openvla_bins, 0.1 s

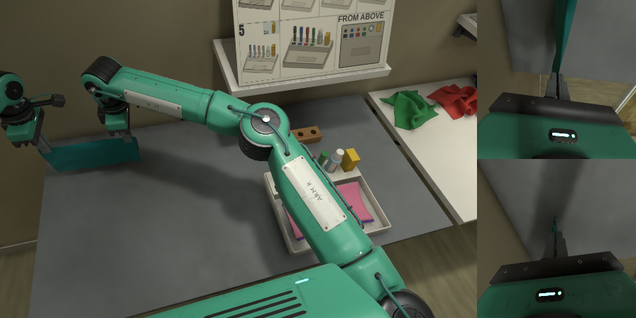R -311 -62 799, -7 57 82, 21 81 -54, 3. L -517 -31 763, -6 58 81, 21 80 -55, 3. Base. Camera 1601, 6 -57 -82

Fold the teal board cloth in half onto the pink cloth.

141 133 122 128 128 126 0 141 134 121 128 127 127 0 128 128 128
